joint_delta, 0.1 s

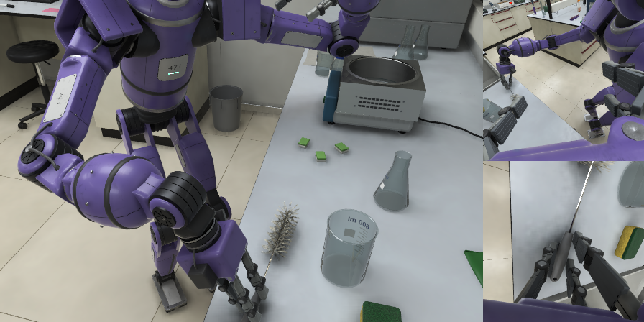R joints 77 50 -30 79 -111 77 -100, 750 -152 881, 31 34 -89, 67 59 45, 22. L joints 39 73 47 123 -34 94 -17, 327 215 1249, -3 -87 -49, -99 -2 10, 128. Torso joints 400. Camera 1119 -385 1501, -70 41 -58, 51 86 0

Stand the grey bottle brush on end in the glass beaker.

R502503500505501502498478
